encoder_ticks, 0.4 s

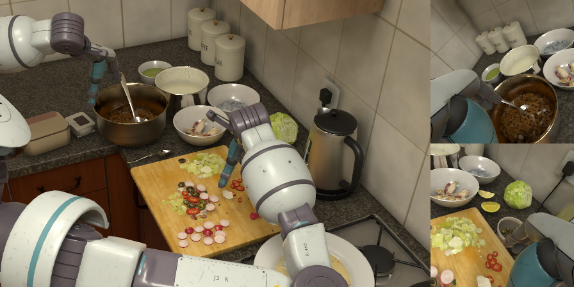R joints 82 78 -36 122 77 -82 55, 630 -376 1026, -12 24 -96, 97 -18 -17, 119, tips 21 -14 152, 30 130 154, 6 130 155. L joints 126 38 -73 114 66 -96 71, 714 56 1135, 0 0 -100, -100 0 0, 119, tips 22 14 152, 30 -130 154, 6 -130 154. Torso joints 377. Camera -576 -716 2054, 76 25 -60, 34 -94 3
2983,2930,1640,3433,2919,1116,2674,119,21,-14,152,30,130,154,6,130,155,3484,2485,1221,3346,2796,951,2850,119,22,14,152,30,-130,154,6,-130,154,377

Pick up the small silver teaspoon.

3104,2853,1503,3463,2860,1079,2755,119,21,-14,152,30,130,154,6,130,155,3482,2485,1220,3347,2796,952,2851,119,22,14,152,30,-130,154,6,-130,154,378
